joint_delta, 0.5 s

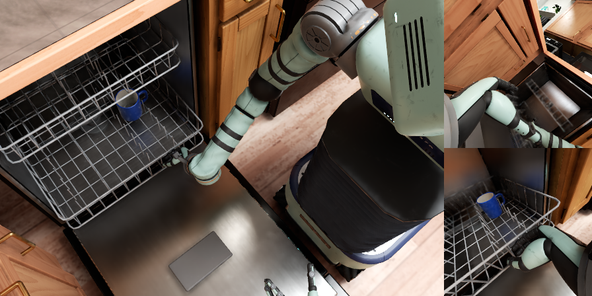R joints 30 24 -16 62 133 82 0, 481 -449 91, 67 -45 -59, -73 -56 -40, 13, tips 13 27 105, 17 53 105, 3 52 106. L joints 47 54 -60 96 6 40 108, 476 52 365, -32 -94 10, -95 32 3, 81, tips 13 10 103, 18 -89 104, 3 -89 105. Torso joints 13. Camera 696 51 1289, -29 -32 -90, -78 62 3

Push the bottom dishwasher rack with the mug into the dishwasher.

R533553551393593405510501t500500500i500500500m500500500 L500501501502501499500500
